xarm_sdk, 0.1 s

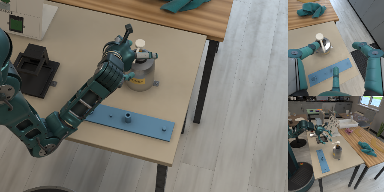R 522 109 1058, 69 17 -71, -1 -97 -24, 100, tips 0 -58 152, 50 29 153, -50 29 152. Base. Camera 39 -687 2275, 29 46 -84, 85 -52 1
arm.set_servo_cartesian([522.3, 108.6, 1057.8, -160.9, -41.6, -13.7])
arm.set_gripper_position(572)
arm.move_thumb(0.0, -58.2, 152.0)
arm.move_index(50.2, 29.0, 152.6)
arm.move_middle(-50.3, 29.0, 152.2)
base.move(0.0, 0.0, 0.0)

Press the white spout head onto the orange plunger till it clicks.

finish()
